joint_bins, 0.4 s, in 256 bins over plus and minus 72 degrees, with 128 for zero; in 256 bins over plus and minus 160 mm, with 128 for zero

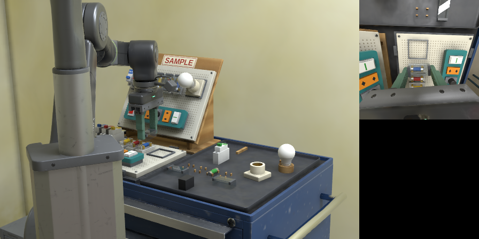R joints 28 35 65 0 80 112, 518 -323 83, 0 0 -100, -64 77 0, 53. Torso joints 421. Base. Camera -986 140 547, 90 -34 -26, -36 -93 -2

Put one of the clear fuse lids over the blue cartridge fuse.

126 131 127 128 126 140 100 128 128 128 128
